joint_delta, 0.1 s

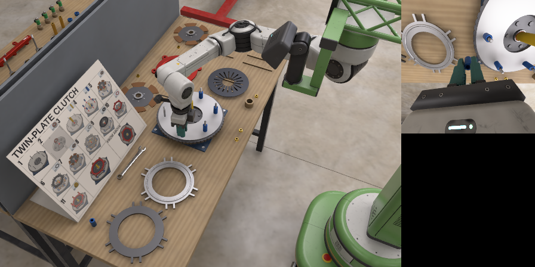R joints 20 77 -90 88 -103 89 57, 779 230 137, 0 0 -100, 19 -98 0, 16. Torso joints 498. Base. Camera 350 1010 1250, 26 -56 -79, -91 -42 0

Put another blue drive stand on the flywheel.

R524519510447517500423484 B500500500
